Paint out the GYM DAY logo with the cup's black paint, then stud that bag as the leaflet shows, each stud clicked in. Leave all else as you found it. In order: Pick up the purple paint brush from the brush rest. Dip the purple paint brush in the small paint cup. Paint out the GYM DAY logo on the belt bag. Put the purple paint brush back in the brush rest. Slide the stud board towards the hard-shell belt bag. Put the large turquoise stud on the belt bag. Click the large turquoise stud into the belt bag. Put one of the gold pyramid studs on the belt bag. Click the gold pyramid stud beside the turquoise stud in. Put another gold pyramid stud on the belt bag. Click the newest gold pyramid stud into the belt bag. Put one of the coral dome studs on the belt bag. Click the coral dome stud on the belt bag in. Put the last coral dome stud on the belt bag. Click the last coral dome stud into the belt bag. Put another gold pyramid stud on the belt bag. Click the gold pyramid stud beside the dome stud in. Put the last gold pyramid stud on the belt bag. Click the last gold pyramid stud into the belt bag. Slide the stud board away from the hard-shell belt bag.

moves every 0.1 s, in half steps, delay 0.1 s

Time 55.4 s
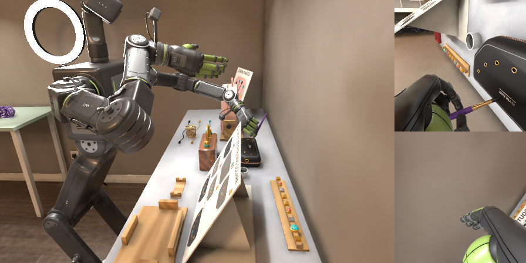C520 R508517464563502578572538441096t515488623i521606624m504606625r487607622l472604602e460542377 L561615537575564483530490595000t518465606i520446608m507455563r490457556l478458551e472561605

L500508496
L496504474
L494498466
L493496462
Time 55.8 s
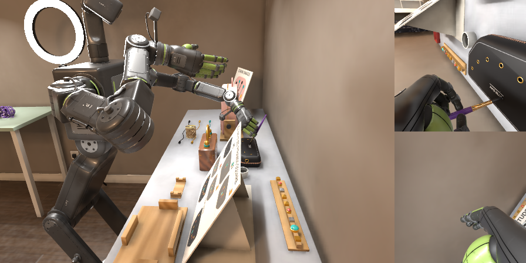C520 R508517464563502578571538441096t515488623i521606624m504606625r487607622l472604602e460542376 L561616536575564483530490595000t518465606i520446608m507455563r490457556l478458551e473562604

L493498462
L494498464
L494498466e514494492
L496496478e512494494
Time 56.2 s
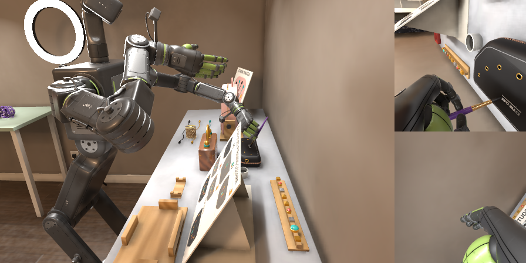C520 R508517464563502578572538441096t515488623i521606624m504606625r487607622l472604602e460542377 L560616528575564483530490595000t518465606i520446608m507455563r490457556l478458551e476562602

L496496490
hold
hold
L498492500
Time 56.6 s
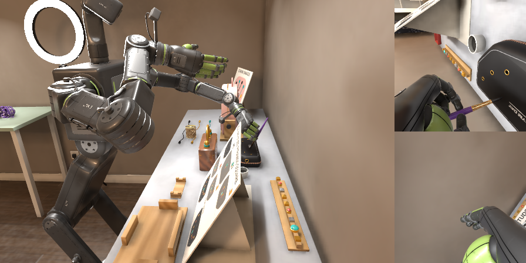C520 R508517464563502578572538441096t515488623i521606624m504606625r487607622l472604602e460542377 L560616526575564483530490595000t518465606i520446608m507455563r490457556l478458551e476561602

L500488504
L504488526
L507492552
L505498564
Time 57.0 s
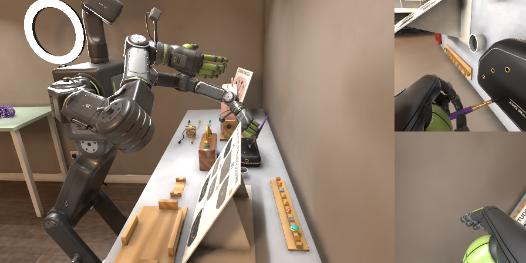C520 R508517464563502578572538441096t515488623i521606624m504606625r487607622l472604602e460542377 L561615530575564483530490595000t518465606i520446608m507455563r490457556l478458551e474561603

L503502558
L500506528
L500508496
L498504474
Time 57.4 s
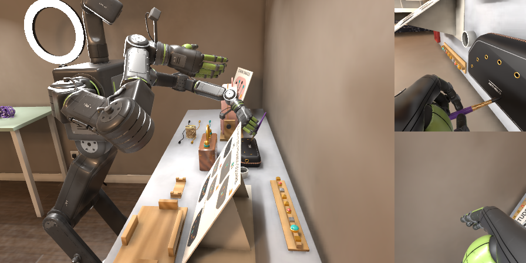C520 R508517464563502578572538441096t515488623i521606624m504606625r487607622l472604602e460542377 L562616539575564483530490595000t518465606i520446608m507455563r490457556l478458551e472562605

L496498466
L493498462
L491498462
L494496464e514496490
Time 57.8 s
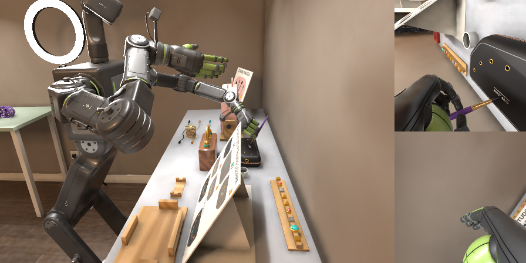C520 R508517464563502578571538441096t515488623i521606624m504606625r487607622l472604602e460542377 L561617532575564483530490595000t518465606i520446608m507455563r490457556l478458551e474562603

L494496466
L496492474
L496488490
L498486524
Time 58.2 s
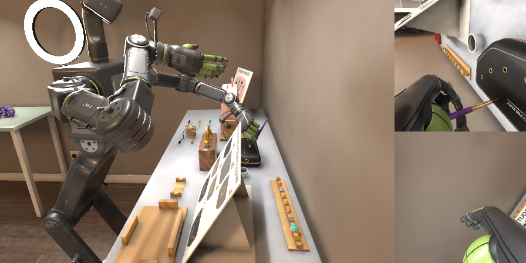C520 R508517464563502578572538441096t515488623i521606624m504606625r487607622l472604602e460542377 L561616526575564483530490595000t518465606i520446608m507455563r490457556l478458551e476561601

L503490554
L503498564
L503502558
L502506528
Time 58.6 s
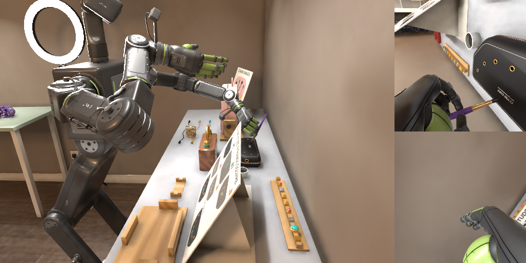C520 R508517464563502578572538441096t515488623i521606624m504606625r487607622l472604602e460542377 L561615537575564483530490595000t518465606i520446608m507455563r490457556l478458551e472561605

L500508496
L496504472
L494500464t502493498
L494498464e514496492
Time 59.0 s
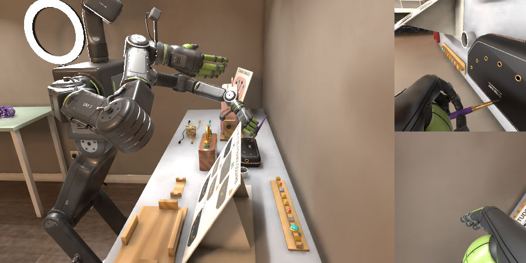C520 R508517464563502578572538441096t515488623i521606624m504606625r487607622l472604602e460542376 L562617536575564483530490595000t518465606i520446608m507455563r490457556l478458551e473562604

L494498464
L494496464
L494496464
L496490474
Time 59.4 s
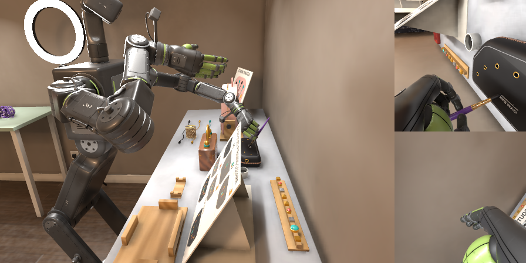C520 R508517464563502578572538441096t515488623i521606624m504606625r487607622l472604602e460542377 L561617529575564483530490595000t519465607i520446608m507455563r490457556l478458551e475562602

L496488490
L498486524
L503490552
L503498564
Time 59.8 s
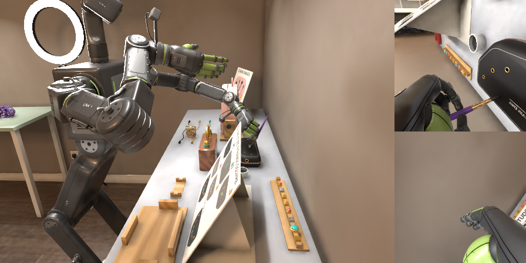C520 R508517464563502578571538441096t515488623i521606624m504606625r487607622l472604602e460542377 L561615528575564483530490595000t519465607i520446608m507455563r490457556l478458551e475561602

L503502558
L502506528
L500508496
L496504474
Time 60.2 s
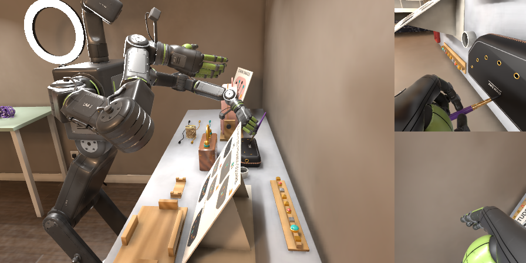C520 R508517464563502578572538441096t515488623i521606624m504606625r487607622l472604602e460542377 L562616539575564483530490595000t519465607i520446608m507455563r490457556l478458551e472562605

L494500466
L494498464e514496492
L493498462
L493496462
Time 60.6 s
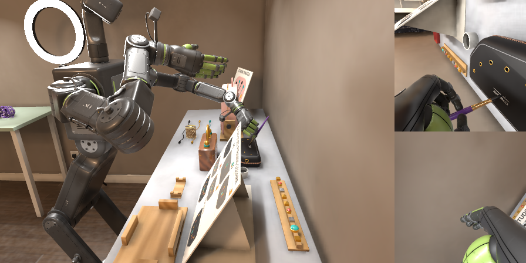C520 R508517464563502578572538441096t515488623i521606624m504606625r487607622l472604602e460542377 L561617532575564483530490595000t519465607i520446608m507455563r490457556l478458551e474561603

L494498464
L496498478
hold
hold
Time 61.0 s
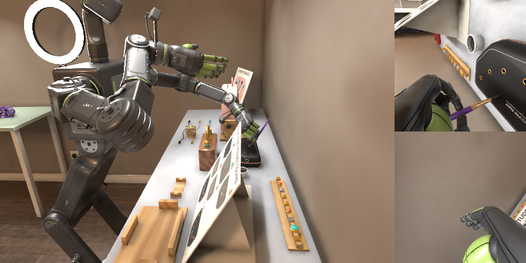C520 R508517464563502578571538441096t515488623i521606624m504606625r487607622l472604602e460542377 L560617527575564483530490595000t519465607i520446608m507455563r490457556l478458551e476562602

hold
hold
L500490498t502491495i501508495
L502486502t502490495i501509495
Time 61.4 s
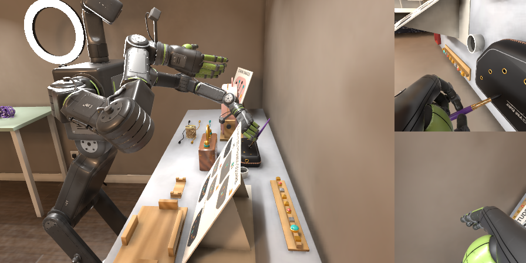C520 R508517464563502578572538441096t515488623i521606624m504606625r487607622l472604602e460542377 L560617527575564483530490595000t519465607i520446608m507455563r490457556l478458551e476562602

L500486528
L499492554t501490495
L499498564
L501502556
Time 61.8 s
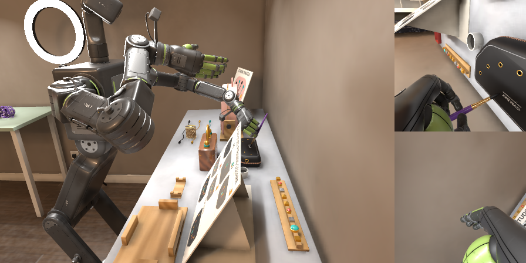C520 R508517464563502578572538441096t515488623i521606624m504606625r487607622l472604602e460542377 L561615533575564483530490595000t519465606i519446608m507455563r490457556l478458551e474561604

L500506528
L498508496
L498504482
L498500480
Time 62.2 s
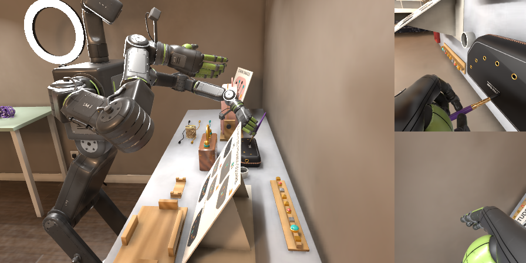C520 R508517464563502578572538441096t515488623i521606624m504606625r487607622l472604602e460542377 L561616539575564483530490595000t519465606i519446608m507455563r490457556l478458551e472562605

L496496480
L494498482e508496496
L496498482e508494496
L496496482
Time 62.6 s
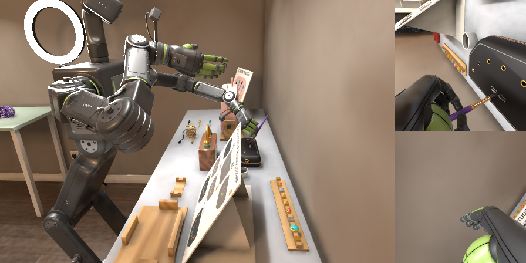C520 R508517464563502578572538441096t515488623i521606624m504606625r487607622l472604602e460542377 L561617535575564483530490595000t519465606i519446608m507455563r490457556l478458551e473561604

L496498480
L496498480
L496496480
L496496480
